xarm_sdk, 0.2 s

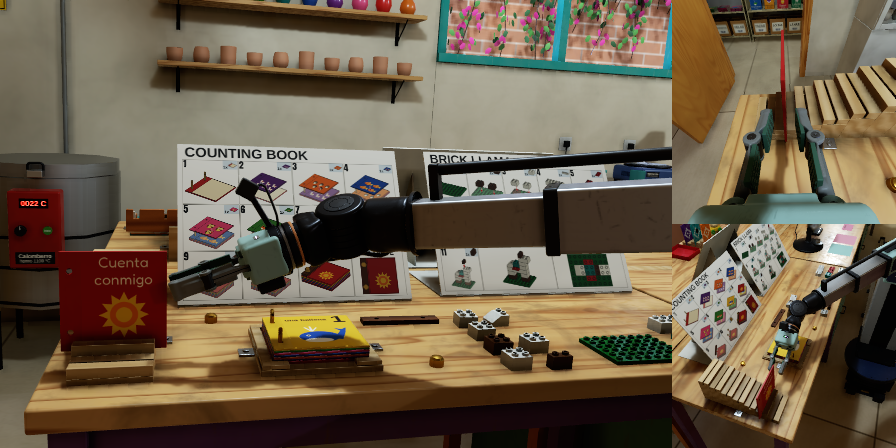R 867 -425 968, 94 1 -34, 1 -100 0, 26. Camera 870 413 1202, -23 -96 -17, -97 23 5
arm.set_servo_cartesian([866.9, -425.3, 967.8, 179.9, -70.0, 0.6])
arm.set_gripper_position(230)

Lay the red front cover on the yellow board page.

arm.set_servo_cartesian([892.6, -425.3, 958.8, 179.9, -70.0, 0.5])
